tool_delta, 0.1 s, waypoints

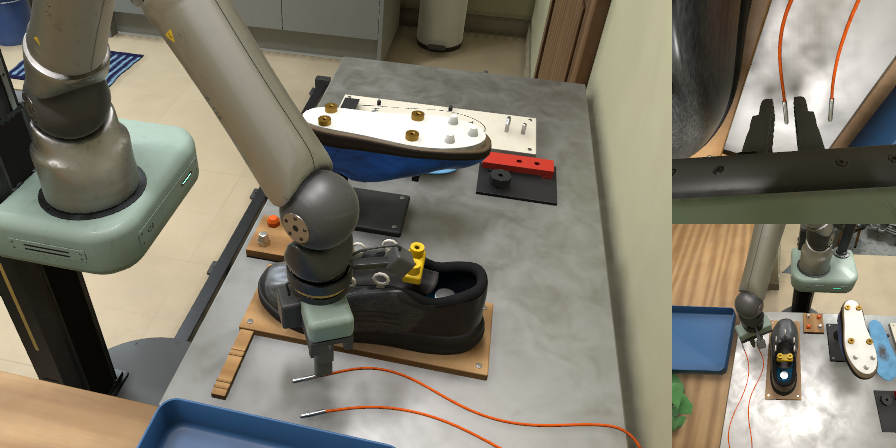R -12 610 489, 0 100 0, 25 0 -97, 18. Camera 649, 1 64 77, 100 -1 0

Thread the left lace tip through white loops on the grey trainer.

R500501521
